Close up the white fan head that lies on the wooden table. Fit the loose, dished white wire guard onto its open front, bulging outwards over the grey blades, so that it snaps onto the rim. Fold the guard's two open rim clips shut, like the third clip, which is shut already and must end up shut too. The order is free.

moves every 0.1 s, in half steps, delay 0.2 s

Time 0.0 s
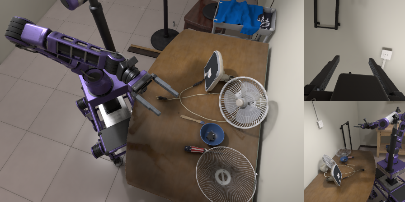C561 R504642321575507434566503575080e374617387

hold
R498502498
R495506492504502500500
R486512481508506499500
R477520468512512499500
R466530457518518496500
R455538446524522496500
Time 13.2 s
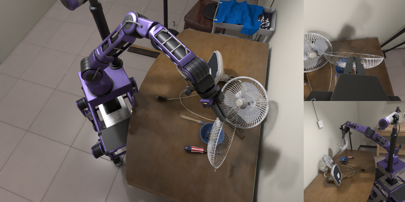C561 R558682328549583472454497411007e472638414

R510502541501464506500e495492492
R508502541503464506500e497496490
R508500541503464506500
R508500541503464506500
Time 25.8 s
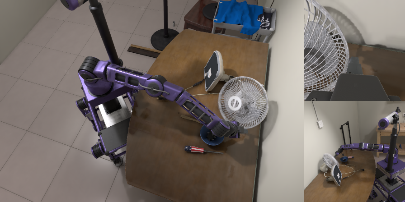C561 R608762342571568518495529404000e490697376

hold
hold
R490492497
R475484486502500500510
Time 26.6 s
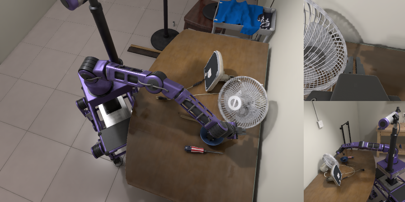C561 R602758339571568518496529405008e490685380

R447440537486478503500
R449436551482472504521
R449432557480470504500
R449432557480470504520e475426555
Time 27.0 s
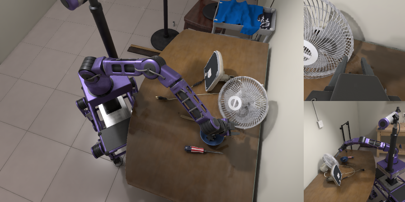C561 R590745343569570520507521403042e487666389

R449434557480470504500e471432555
R451436557480470504513e467436549
R458444546482474504500e470446539
R469458535488480503500e477462528
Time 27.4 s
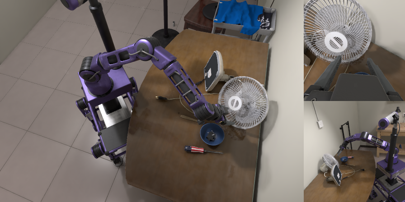C561 R579731356563574524528507404076e481650401

R484478520494490503500
hold
hold
hold
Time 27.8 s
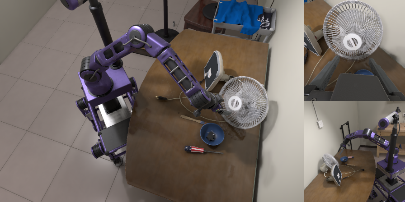C561 R573723362559577525539500408080e478645405

hold
hold
hold
hold
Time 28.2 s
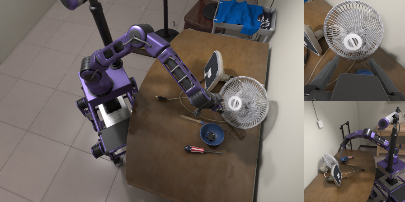C561 R573723362559577525539500408080e478645405

hold
hold
hold
hold
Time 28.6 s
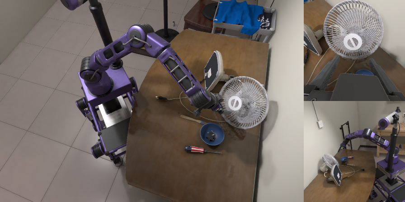C561 R573723362559577525539500408080e478645405

done
